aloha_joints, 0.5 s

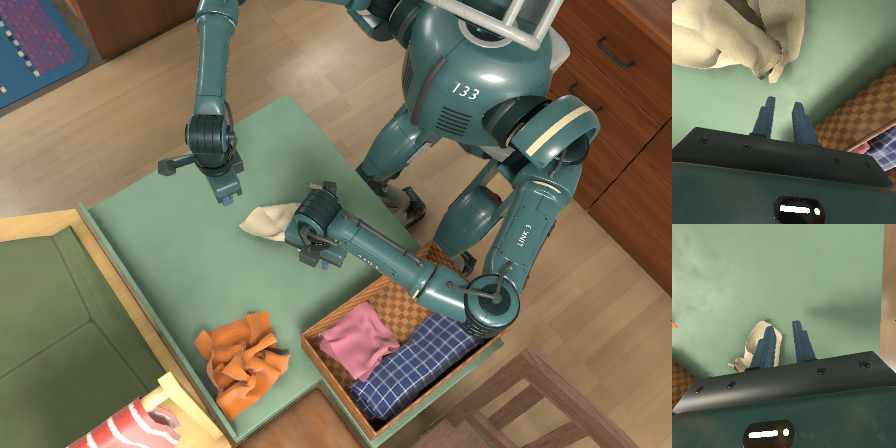R joints 110 26 -114 83 -70 79 62, 518 -128 88, -1 0 -100, -18 -98 0, 24. L joints 88 29 -85 99 90 -94 -82, 448 84 66, -2 0 -100, -46 89 0, 25. Torso joints 247. Base. Camera 734 437 1212, -28 -31 -91, -79 61 4
[1.536, 0.498, -1.491, 1.729, 1.566, -1.640, -1.436, 0.23, 1.914, 0.452, -1.981, 1.457, -1.220, 1.371, 1.087, 0.22, 0.247, 0.000, 0.000, 0.000]

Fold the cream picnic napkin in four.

[1.520, 0.455, -1.499, 1.677, 1.539, -1.630, -1.757, 0.23, 1.914, 0.453, -1.981, 1.457, -1.220, 1.371, 1.087, 0.22, 0.247, 0.000, 0.000, 0.000]
